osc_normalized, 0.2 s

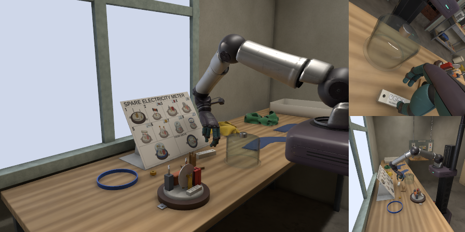R 558 -60 71, 9 7 -99, -92 39 -6, 42, tips 15 18 124, 23 75 125, 6 76 125, -10 40 66, -22 39 60. Base. Camera -126 844 439, 69 -69 -21, -71 -71 -2

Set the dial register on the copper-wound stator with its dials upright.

[0.022, -0.057, -0.075, 0.028, -0.013, 0.121, 0.12, 0.000, 0.000, 0.000, 0.000, 0.000, 0.000, 0.000, 0.000, 0.000, 0.000, 0.000, 0.000, 0.000, 0.000, 0.000, 0.000, 0.000, 0.000]
